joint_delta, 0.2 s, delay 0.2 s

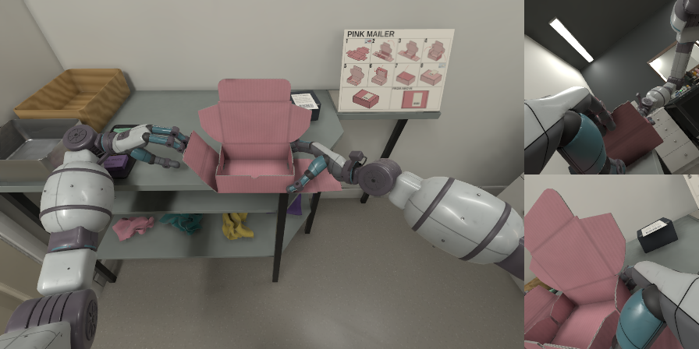R joints 68 52 -54 105 80 -21 49, 739 -74 31, -3 89 -45, 100 4 3, 119, tips 21 -21 147, 31 141 144, 6 138 151. L joints 61 21 7 75 109 -100 -74, 743 239 76, 5 -82 -58, 2 58 -82, 52, tips 21 -21 153, 30 -94 155, 5 -94 155. Torso joints 395. Base. Head 0 46. Camera 230 0 527, 70 0 -72, 0 -100 0

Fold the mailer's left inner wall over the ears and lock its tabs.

R501499499498503496501500t498511503i500497501m499481503 L501475460566451547549501t500501500i500499499 B500500500 E500499
